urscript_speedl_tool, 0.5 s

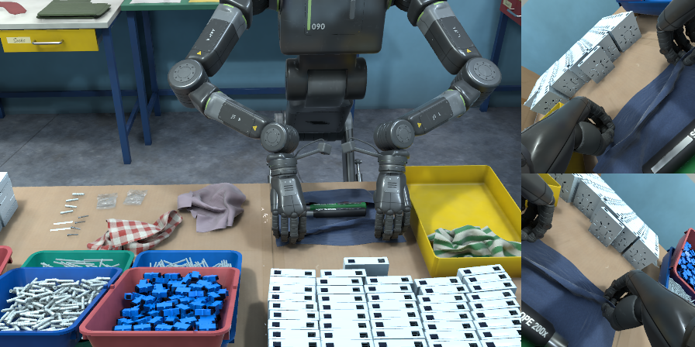R 70 794 997, 1 100 -2, 15 -2 -99, 0, tips 16 45 120, 22 58 125, 4 58 124, -13 57 122, -28 59 109. L 268 794 1005, -1 100 -1, 12 1 99, 0, tips 16 -48 120, 21 -57 124, 4 -59 123, -12 -57 121, -28 -59 110. Base. Camera 808, -1 53 85, 100 1 0

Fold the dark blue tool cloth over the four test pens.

speedl(in_tool([0.001, 0.004, -0.005, -0.01, 0.00, 0.00]), a=5) # right
rq_move(255) # right
set_thumb([0.000, 0.002, -0.001]) # right
set_index([-0.001, -0.003, -0.001]) # right
set_middle([0.000, -0.004, 0.000]) # right
set_ring([0.000, -0.004, 0.000]) # right
set_little([0.000, -0.005, 0.000]) # right
speedl(in_tool([0.002, -0.002, -0.004, 0.01, 0.00, 0.00]), a=5) # left
rq_move(255) # left
set_thumb([0.001, -0.013, -0.002]) # left
set_index([-0.001, 0.008, -0.001]) # left
set_middle([0.000, 0.009, -0.001]) # left
set_ring([0.000, 0.010, 0.000]) # left
set_little([0.000, 0.010, 0.000]) # left
set_base([0.000, 0.000, 0.000])
